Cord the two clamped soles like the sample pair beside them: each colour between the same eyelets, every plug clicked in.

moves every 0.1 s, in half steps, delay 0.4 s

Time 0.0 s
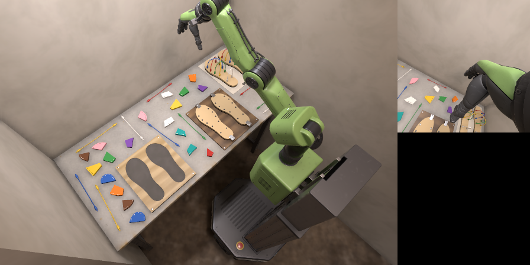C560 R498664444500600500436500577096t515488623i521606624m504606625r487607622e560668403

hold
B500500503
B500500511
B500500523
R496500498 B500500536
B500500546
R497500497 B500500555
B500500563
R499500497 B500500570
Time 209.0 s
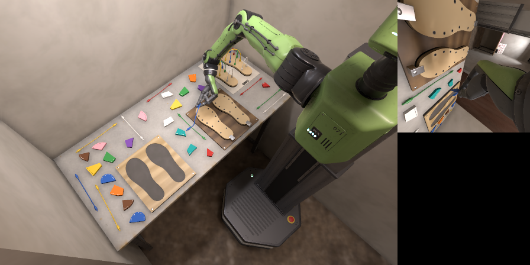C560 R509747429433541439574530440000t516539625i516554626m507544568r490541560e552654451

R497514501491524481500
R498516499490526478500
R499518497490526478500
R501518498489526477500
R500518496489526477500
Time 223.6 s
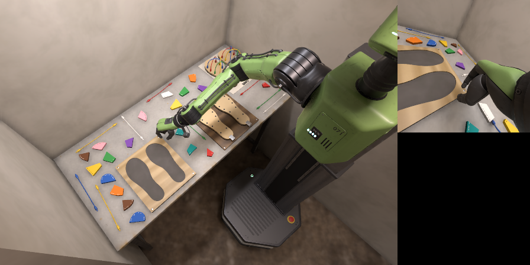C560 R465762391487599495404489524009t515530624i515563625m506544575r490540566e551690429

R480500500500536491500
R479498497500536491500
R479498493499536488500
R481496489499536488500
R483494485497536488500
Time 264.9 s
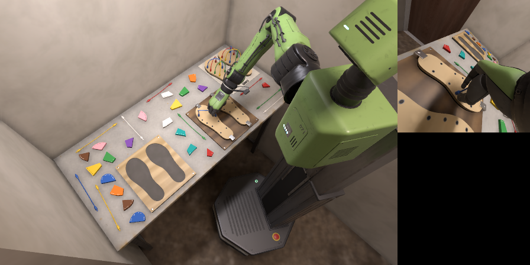C560 R529765428489599504430495429007t515531624i516562625m506544574r490540566e584656457

hold
Rm499499501
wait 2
R506492492493496497500t500498500i499502500
R515484483485492493500
R517478482479488493500m500500499
R516472485472486494500
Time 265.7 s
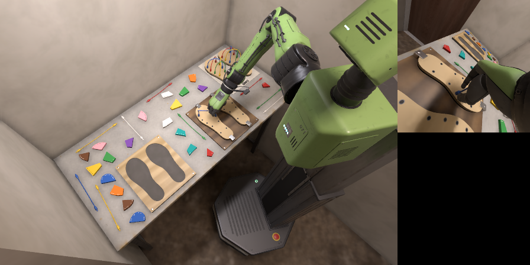C560 R529765428489599504430495429007t515531624i516562625m506543575r490540566e584656457

R514468489466486497500
R510466492467488500500i500501500
R499468488471494502500
R483476479477504502500
R460492468488518503500
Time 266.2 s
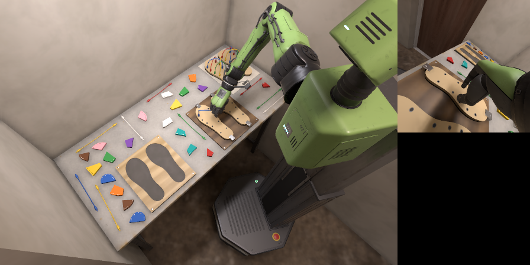C560 R533759423495598482437483424009t515529624i515563625m506543575r490540566e579651459

R442506464498530504500
R430512470503536503500
R430512481505536503500
R430512490505536503500
R428512498505536503500
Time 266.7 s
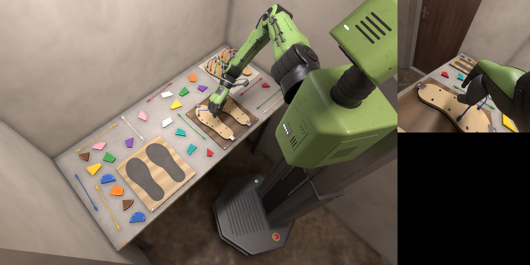C560 R526755416489594467431469434009t515529624i515564625m506543575r490540566e582656457

R429512507505536503500
R431510512507536503500
R431512516507536503500
R429512520507536503500
R428512522507536503500
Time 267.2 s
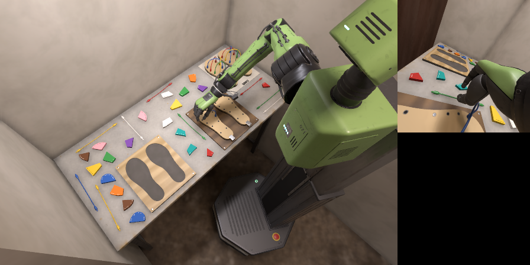C560 R506757415478595477414470459009t515529624i515564625m506543575r490540566e585668452

R427512519505536503500
R434512514505530504500
R446510508504524502500
R461508504504516502500
R475504502502510501500
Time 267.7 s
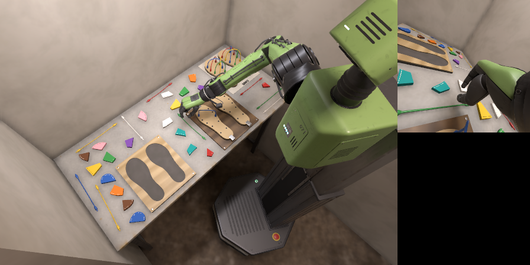C560 R488760420471595491406470487009t515529624i515564625m506543575r490540566e584682444

R488502501
R496500500
hold
hold
hold
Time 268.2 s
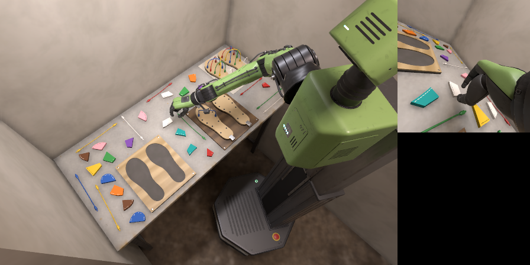C560 R479762422469595497405469500009t515529624i515564625m506543575r490540566e580690438

hold
R500496500
R500482500e500484500
R500466500e500466500
R501452498e500454504
R501448498e498450508
R500452500e500452504
R502458501e500456500
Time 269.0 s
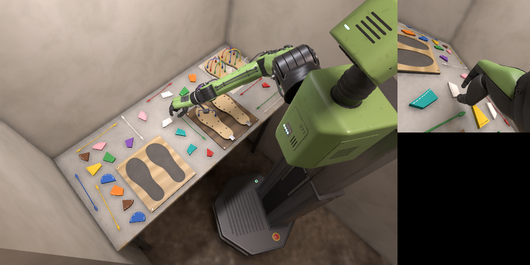C560 R478759422469595497405469500009t515529624i515564625m506543575r490540566e580686438

R501460498e501458498
R501466498e501466494
R500480500e501480489
R500494500
hold
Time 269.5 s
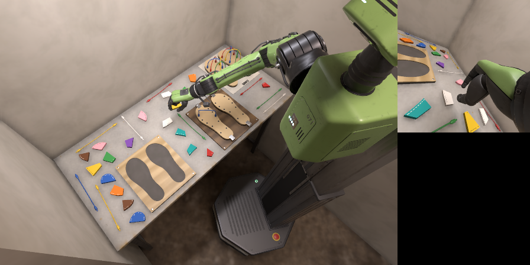C560 R478747422469595497405469499009t515529624i515564625m506543575r490540566e580674439

hold
hold
hold
B500500493
B500500479
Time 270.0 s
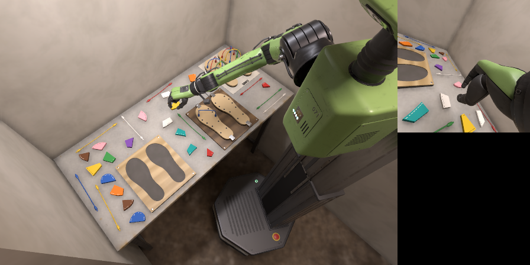C560 R478743422469595497405469500009t515529624i515564625m506543575r490540566e580671437

R501500503 B500500460
B500500445
B500500437
B500500437
B500500444
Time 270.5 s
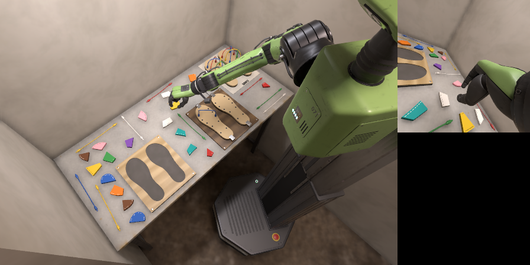C560 R481743426469595498405469503009t515529624i515564625m506543575r490540566e586671438

B500500457
B500500475
B497500492
R496500498 B486500501
B469500502
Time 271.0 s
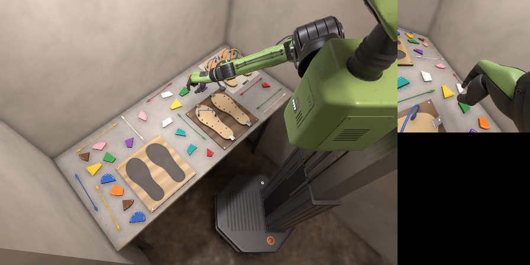C560 R504743450469595505408469524009t515529624i515564625m506543575r490540566e607671439

B455500501
B448500500
B447500500
R498500499 B453500500
B466500500
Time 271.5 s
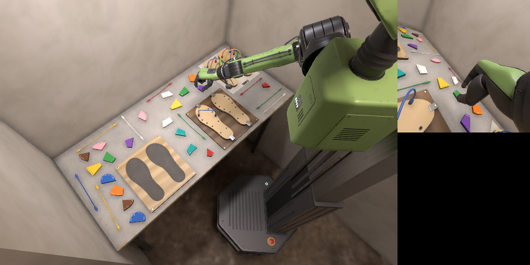C560 R513744452470595506409469526009t515529624i515564625m506543575r490540566e620671438

B483500500
hold
hold
hold
hold
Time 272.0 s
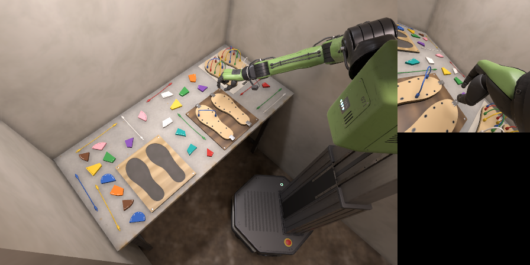C560 R539743450468595506409468526009t515529624i515564625m506543575r490540566e641671437

hold
Ri500501500
Rt500494502i500509502
Rt499480502i499523502
Rt500467500i500535499
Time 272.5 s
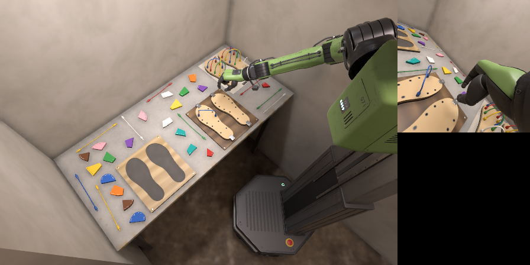C560 R538743450469595506409469526009t515529624i515564625m506543575r490540566e640671437

Rt501466497i500532496m501500500
Rt501476496i500520496
Ri500509498
hold
hold
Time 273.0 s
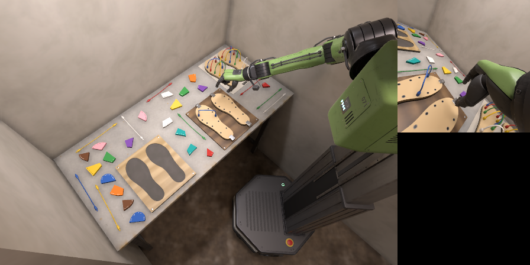C560 R538743450469595506409469526047t514505626i515592627m506543574r490540566e640671437

hold
hold
hold
hold
hold
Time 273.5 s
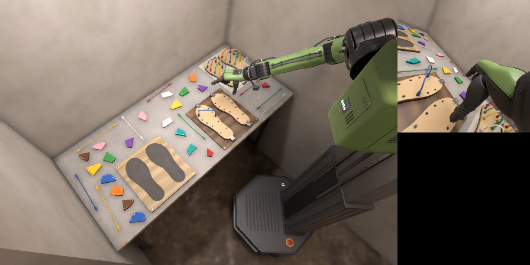C560 R538743450469595506409468526072t515488623i515606624m507543574r490540566e640671437

hold
R505504504499504497500t500512502i500495502
R509510509497508497500t500517501i500488502
R513514510495510496500t500517497
R513516510496510494500t500513491i500488497
R517520515496512494500t501512483i500490491
R523524517495514491500t500509486i500488485
R527528519495516491500t501511491i501489485
